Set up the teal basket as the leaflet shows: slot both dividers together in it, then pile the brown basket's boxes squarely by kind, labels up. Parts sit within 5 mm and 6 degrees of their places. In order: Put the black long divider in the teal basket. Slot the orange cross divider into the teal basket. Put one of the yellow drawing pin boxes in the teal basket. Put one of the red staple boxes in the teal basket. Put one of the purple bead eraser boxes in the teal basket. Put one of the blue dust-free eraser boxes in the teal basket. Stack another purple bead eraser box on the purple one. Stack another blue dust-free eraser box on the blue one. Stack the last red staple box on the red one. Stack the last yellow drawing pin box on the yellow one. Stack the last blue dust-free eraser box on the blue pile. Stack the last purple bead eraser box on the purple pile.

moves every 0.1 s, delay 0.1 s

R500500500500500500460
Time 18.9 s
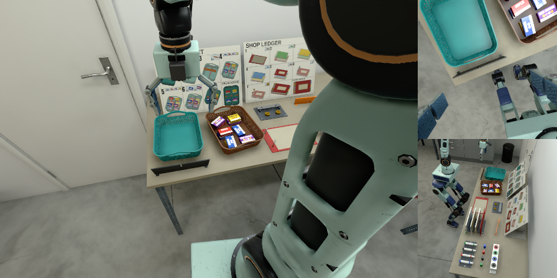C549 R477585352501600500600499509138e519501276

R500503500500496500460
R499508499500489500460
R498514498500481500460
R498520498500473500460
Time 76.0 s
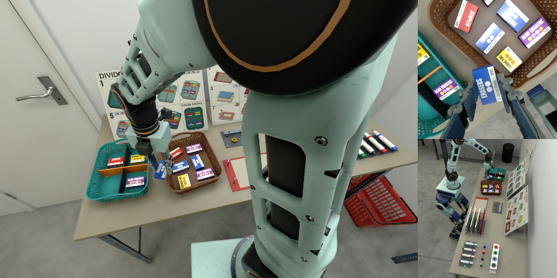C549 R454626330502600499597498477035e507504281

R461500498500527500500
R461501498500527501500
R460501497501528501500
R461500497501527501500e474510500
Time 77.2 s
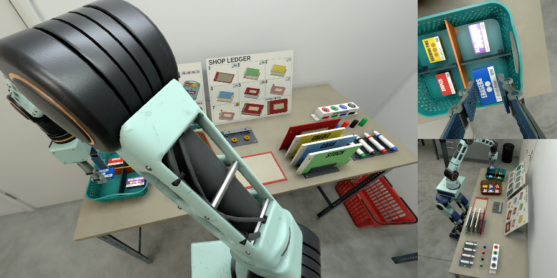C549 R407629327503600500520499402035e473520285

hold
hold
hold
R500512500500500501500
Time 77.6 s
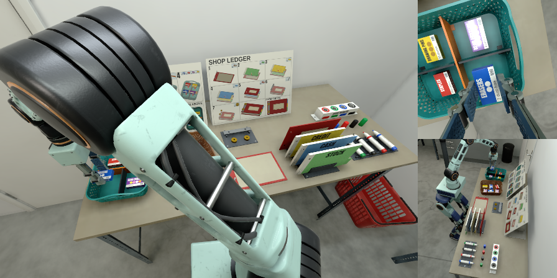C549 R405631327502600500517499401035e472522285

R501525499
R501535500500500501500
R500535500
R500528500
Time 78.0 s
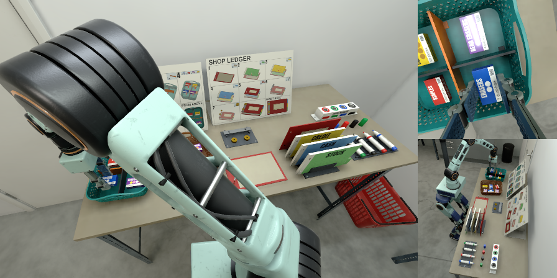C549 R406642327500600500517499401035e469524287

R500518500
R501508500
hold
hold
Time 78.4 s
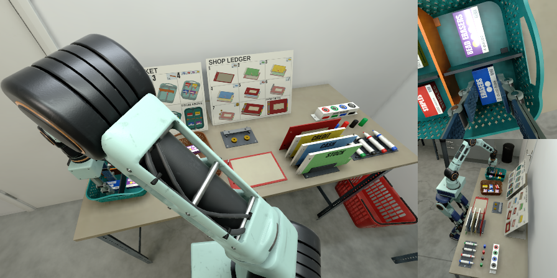C549 R406649327500600500517499401035e466527288

hold
hold
R500500500500500500514
hold
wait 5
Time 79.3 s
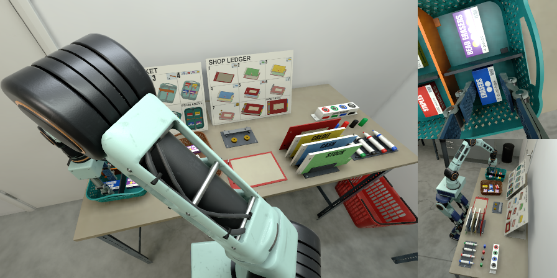C549 R406649327500600500517500401049e466527288

hold
R500498500
R500487500
R500474501
R504459504
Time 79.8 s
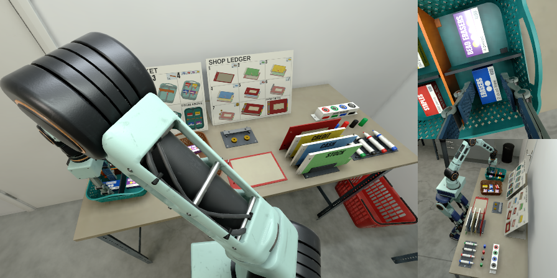C549 R406647326500600500517500401049e467526288

R512452508500499500500
R528462517499498500500
R543479524499497500500
R549492530500497499500
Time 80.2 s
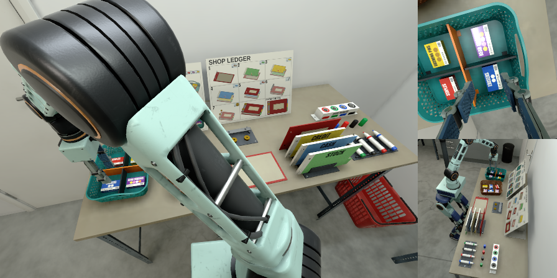C549 R412629331500600500519500402049e476519286

R551498531500497499500
R553501531500497499500
R553500531500497499500
R552500531500497499500
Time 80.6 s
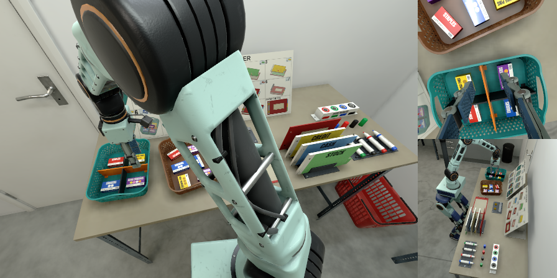C549 R434627344500600499523499403049e488513289

R553500532500497499500
R553500531500497500500
R551500530500497500500
R550502529500497499500
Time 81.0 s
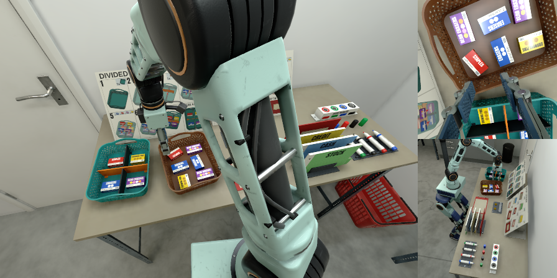C549 R457627357500600499528499404049e496511294

R547505528
R534510520500499499500
R521513512500499499500
R508509505
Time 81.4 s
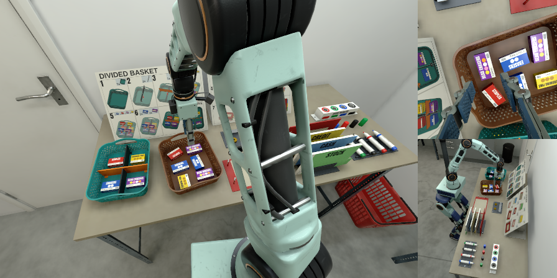C549 R476629369500600498531498405049e501512300

hold
hold
hold
hold
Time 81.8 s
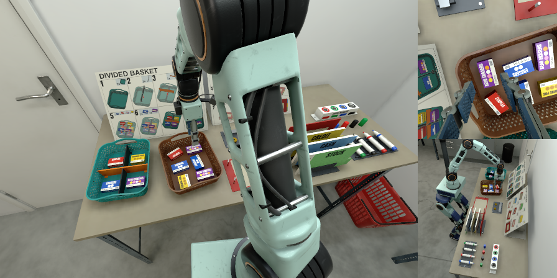C549 R478632370501600498531498405049e501513301

hold
hold
R499500500
hold
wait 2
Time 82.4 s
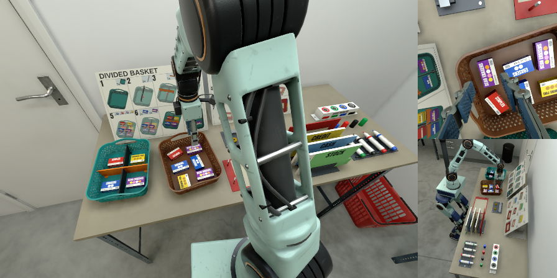C549 R478632370501600499531498405049e501513301

R500514499500500500495
R500527498501500501500
R500532499
R500529500
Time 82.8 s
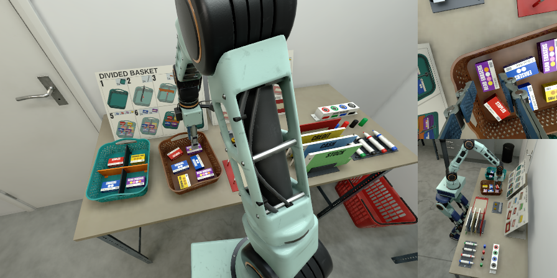C549 R478639369500600499532499405044e500514303

R500524500
R500517500
R500509499
hold
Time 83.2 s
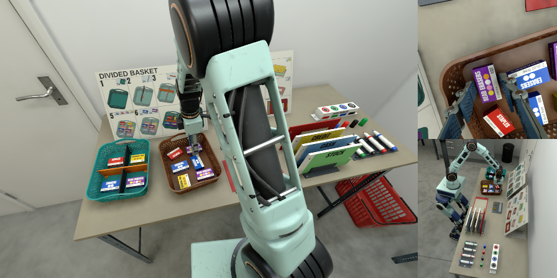C549 R478648369500600499532499405044e497518308

hold
hold
R500500500500500500490
hold
hold
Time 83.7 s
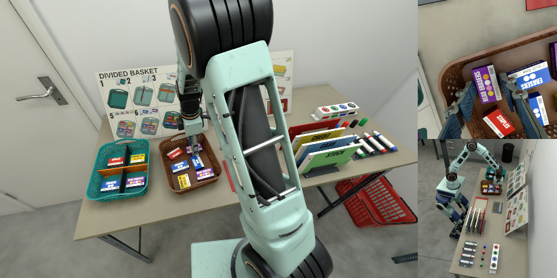C549 R478648369500600499532499405042e497518308

hold
R500492500500500500497
R500478500
R497463498
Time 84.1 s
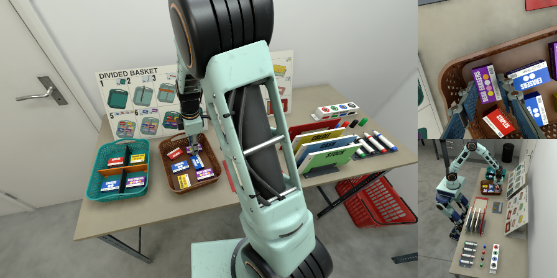C549 R478647369500600499532499405035e497517308

R491450493
R478454484500501500496
R462471471500503500508
R451489463499504499500
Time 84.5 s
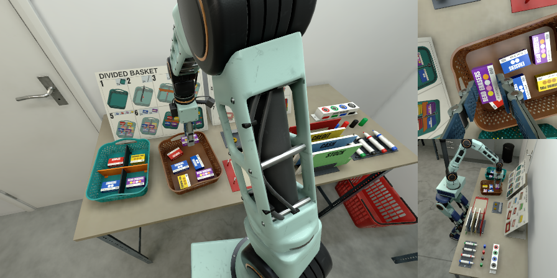C549 R473629366499600500531500405035e501511297

R448497460499505500500
R448500461499505500500
R448501460500504501500
R447501460500504501500
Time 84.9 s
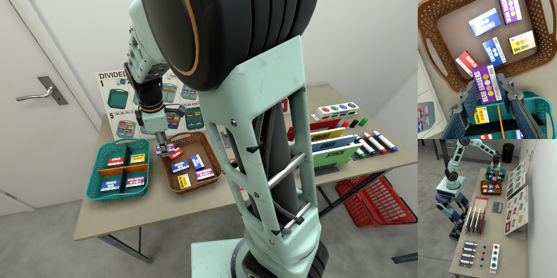C549 R452626349501600500524499403035e496510289

R450502461500504501500
R457506467499503500500
R471513477499502500500
R486513489
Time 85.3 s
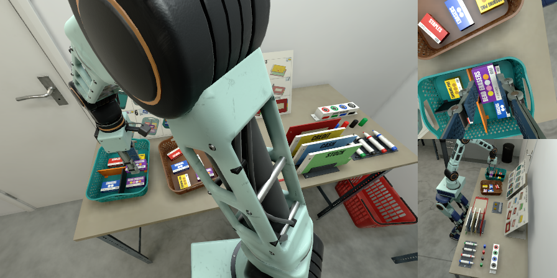C549 R431627333501600500519500402035e488511285

R495506496500501501500
hold
hold
hold
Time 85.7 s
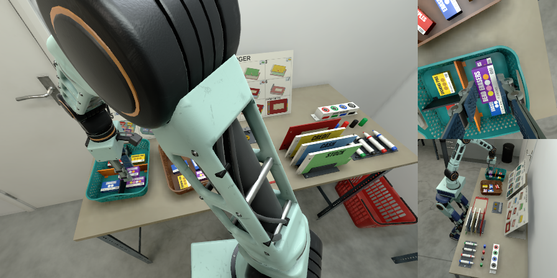C549 R427631330500600500517500401035e485513285

hold
R500511501
R499522502
R499528502500500501500
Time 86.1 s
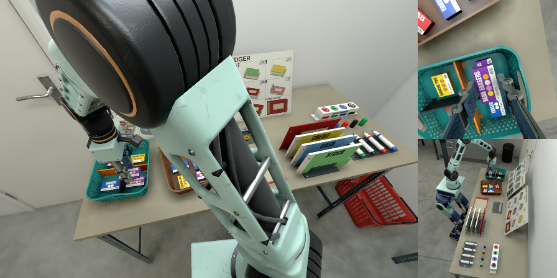C549 R427634330501600500517499402035e484513285

R499527501
R500521500
R500514500
R501507500
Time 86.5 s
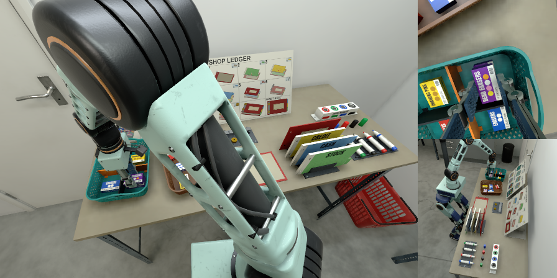C549 R426644330500600500517500402035e480517288

hold
hold
R500501500499500499514
hold
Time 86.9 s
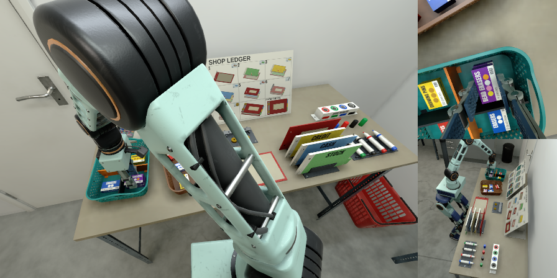C549 R426645330499600499517500402035e479517289

R500501500500500500500
hold
R500493500
R499482501
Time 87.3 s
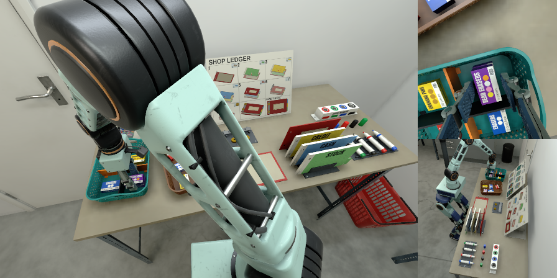C549 R427645330500600499517499402049e479518289

R504470502500499500500
R512460505500498500500
R525462511500496500500
R539476516500493500500
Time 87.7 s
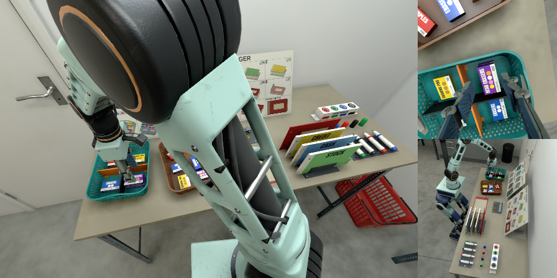C549 R430631332499600500519500402049e485513286

R549491520500492500500
R551498521499491499500
R550501521500491499500
R548504521500492499500
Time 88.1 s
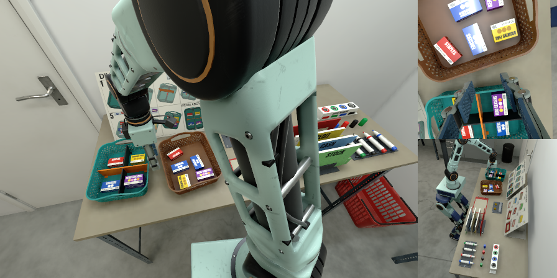C549 R451627341500600499532499405049e497508285

R540507516500494499500
R525512510500496499500
R512512505500497500500
R504506502
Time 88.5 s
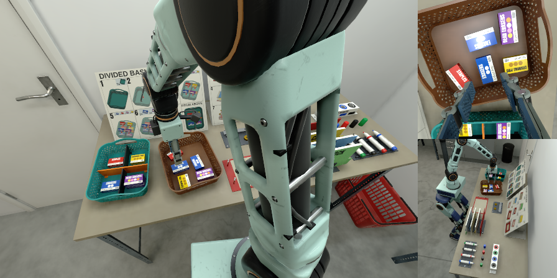C549 R465630347500600499540499408049e503507288

R501501501
hold
hold
R500514500501501499497
R500527500
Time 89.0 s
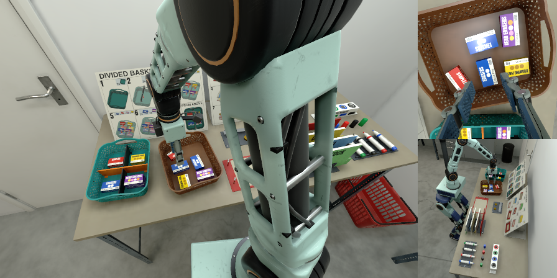C549 R466631347500600499541499409049e502507288

R500533500
R501531500
R500524500
R500517499
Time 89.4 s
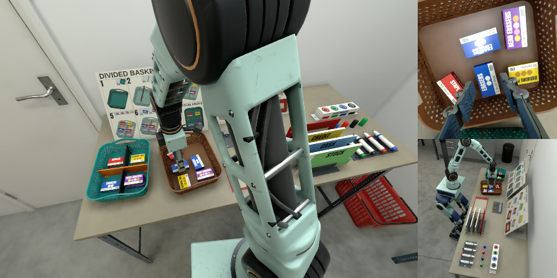C549 R466644347501600499540499408046e497511294

R500508499
hold
hold
R500500501500500500488
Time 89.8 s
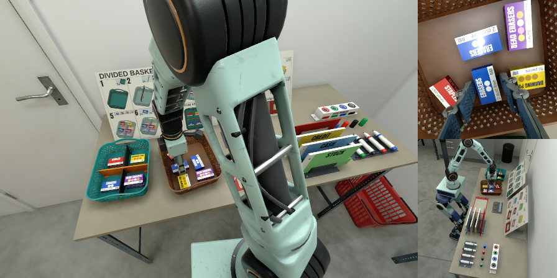C549 R466649347500600499540499408046e495513297

hold
R500500500
hold
R500500500500500500497
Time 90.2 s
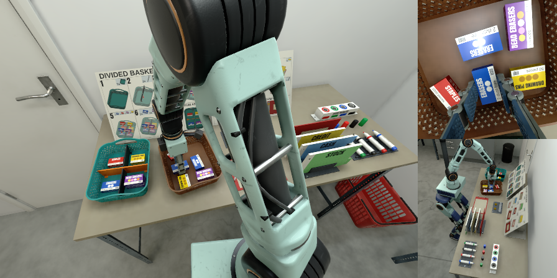C549 R466649347500600499540499408035e495513297

hold
R500497500
R500485500
R499471500
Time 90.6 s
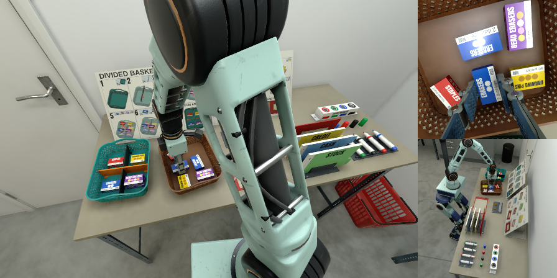C549 R466647347500600499540499408035e495512296

R493456497500501500500
R484449494500502500500
R465461489500504500500
R448480484499506500500
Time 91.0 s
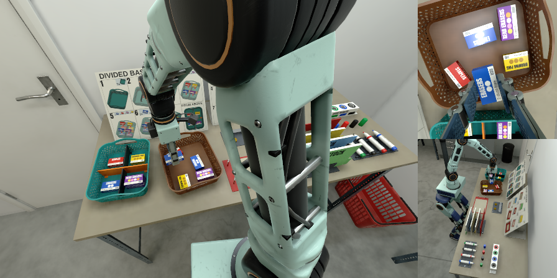C549 R461629346500600500537500407035e501507288

R438494480499507499500
R438500479500507500500
R439501480500507501500
R438501480500507501500
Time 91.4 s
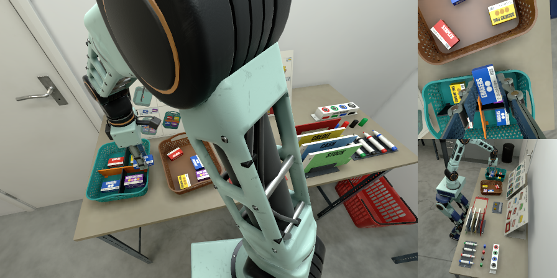C549 R435626337501600500528499404035e492510286

R440502480500506500500
R444504481500506501500
R458510486500505501500
R476513492
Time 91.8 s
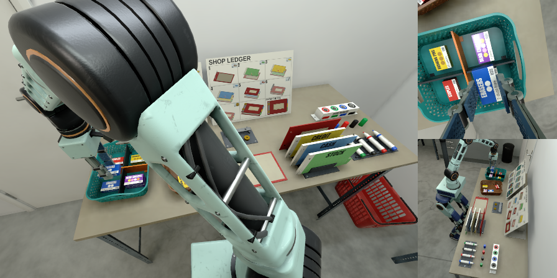C549 R410627329501600500518499402035e478518286

R489509497500501501500
R497503499
hold
hold
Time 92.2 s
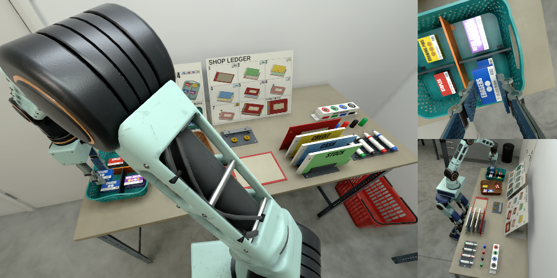C549 R406631327501600500517499401035e472521286

R500511500500500501500
R501522500500499501500
R501528500
R500528500
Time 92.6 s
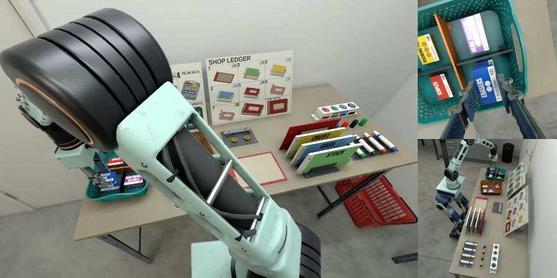C549 R406637327500600499517499402035e472522287

R500522500
R500514500
R500506500
hold
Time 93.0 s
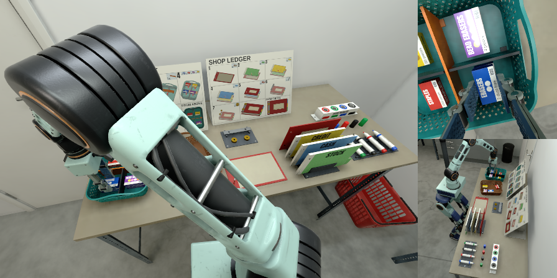C549 R406645327500600499518500402035e468526288

hold
R500501500500500500514
hold
hold
hold
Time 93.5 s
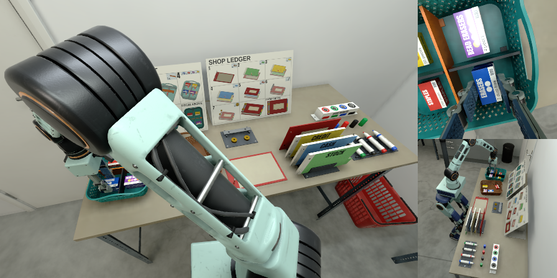C549 R406645327500600500518500402042e468526288

hold
hold
R500492500
R501479500
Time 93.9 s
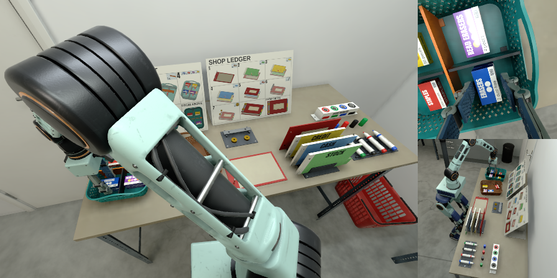C549 R406645327500600499518499402049e468526288

R507465504500498500500
R518456512500495500500
R531463521500492500500
R543481529499488500500
